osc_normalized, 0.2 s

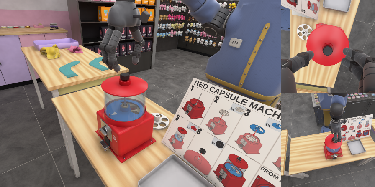R 782 -79 1081, 1 0 -100, 97 25 1, 74, tips 0 -49 176, 15 47 178, -15 47 178. Camera 1028 380 1243, -50 -72 -48, -84 55 4

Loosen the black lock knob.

[-0.005, -0.004, -0.005, 0.000, 0.000, 0.000, 0.04, 0.000, 0.008, 0.000, 0.000, -0.009, 0.000, 0.000, -0.009, 0.000]
